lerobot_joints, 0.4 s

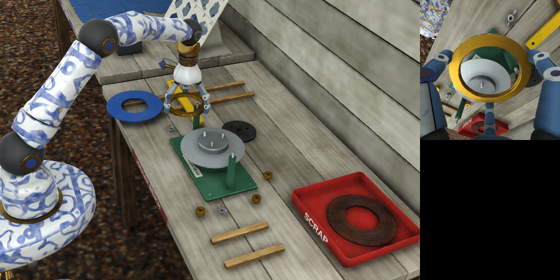R joints -20 40 3 70 -2 71 12, 578 214 185, -1 0 -100, 98 19 -1, 126, tips 0 -71 147, 62 35 147, -62 35 147. Torso joints 496. Base. Camera 81 -1032 1063, 34 72 -61, 92 -39 6
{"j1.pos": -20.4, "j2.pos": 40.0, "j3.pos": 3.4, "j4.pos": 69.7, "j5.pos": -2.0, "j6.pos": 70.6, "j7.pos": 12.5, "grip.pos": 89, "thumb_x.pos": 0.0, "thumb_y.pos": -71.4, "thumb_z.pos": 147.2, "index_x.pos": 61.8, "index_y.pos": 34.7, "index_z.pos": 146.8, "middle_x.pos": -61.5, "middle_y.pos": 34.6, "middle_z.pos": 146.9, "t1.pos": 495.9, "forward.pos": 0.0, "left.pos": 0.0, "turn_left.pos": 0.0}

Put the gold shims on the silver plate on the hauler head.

{"j1.pos": -12.0, "j2.pos": 43.5, "j3.pos": 1.0, "j4.pos": 64.7, "j5.pos": -0.7, "j6.pos": 72.4, "j7.pos": 9.1, "grip.pos": 78, "thumb_x.pos": 0.0, "thumb_y.pos": -54.4, "thumb_z.pos": 149.0, "index_x.pos": 39.6, "index_y.pos": 21.1, "index_z.pos": 148.8, "middle_x.pos": -39.4, "middle_y.pos": 21.0, "middle_z.pos": 148.9, "t1.pos": 496.0, "forward.pos": -0.1, "left.pos": 0.0, "turn_left.pos": 0.0}
